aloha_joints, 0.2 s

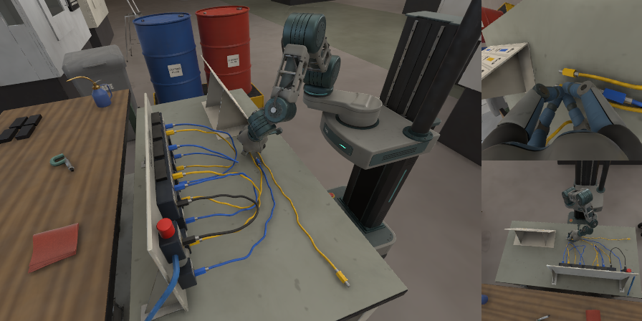R joints 48 -87 43 112 42 44 -30, 474 -105 38, 0 -63 -78, 71 55 -45, 0, tips 0 -4 157, 14 0 160, 0 14 161, -11 0 158. Torso joints 589. Base. Camera 693 653 632, -18 -74 -65, -96 28 -6
[0.832, -1.517, 0.750, 1.957, 0.736, 0.763, -0.530, 0.00, 0.000, -0.004, 0.157, 0.014, 0.000, 0.160, 0.000, 0.014, 0.161, -0.011, 0.000, 0.158, 0.589, 0.000, 0.000, 0.000]

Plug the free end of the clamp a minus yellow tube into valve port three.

[0.831, -1.517, 0.739, 1.961, 0.741, 0.769, -0.536, 0.00, 0.000, 0.021, 0.139, -0.031, 0.000, 0.125, 0.000, -0.031, 0.125, 0.028, 0.000, 0.127, 0.589, 0.000, 0.000, 0.000]
